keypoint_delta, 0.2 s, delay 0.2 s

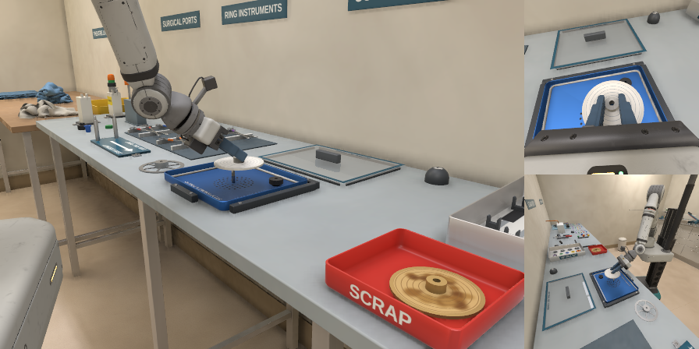R -57 214 867, 68 61 40, 50 0 -86, 22. Camera 294, 0 29 96, 100 1 0

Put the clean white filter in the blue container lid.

R489517522491499507491500518
